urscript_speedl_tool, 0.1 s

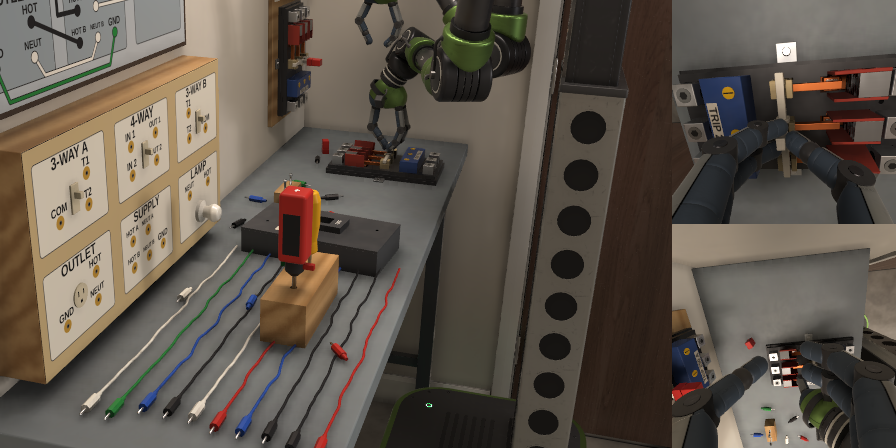R 118 359 2096, 0 100 0, 97 0 -26, 30, tips 0 -24 146, 12 23 147, -12 23 147. L 146 573 1926, 7 100 -5, -91 9 40, 0, tips 0 9 145, 12 -5 147, -12 -9 147. Base. Camera 1492, 1 38 93, 100 -4 0

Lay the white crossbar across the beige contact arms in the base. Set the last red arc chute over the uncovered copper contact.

speedl(in_tool([0.000, 0.000, 0.000, 0.00, 0.00, 0.00]), a=5) # right
rq_move(195) # right
set_thumb([0.000, 0.000, 0.000]) # right
set_index([0.000, 0.000, 0.000]) # right
set_middle([0.000, 0.000, 0.000]) # right
speedl(in_tool([0.000, 0.000, 0.000, 0.00, 0.00, 0.00]), a=5) # left
rq_move(255) # left
set_thumb([0.000, 0.000, 0.000]) # left
set_index([0.000, 0.000, 0.000]) # left
set_middle([0.000, 0.000, 0.000]) # left
set_base([0.000, 0.000, 0.00])
